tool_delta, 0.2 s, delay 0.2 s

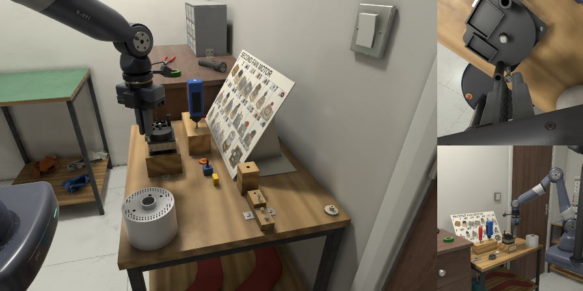R -193 324 650, -1 100 0, 92 1 -39, 8. Base. Camera 468, -1 50 87, 100 1 0

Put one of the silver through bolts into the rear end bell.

R500501502500500500492 B500500500
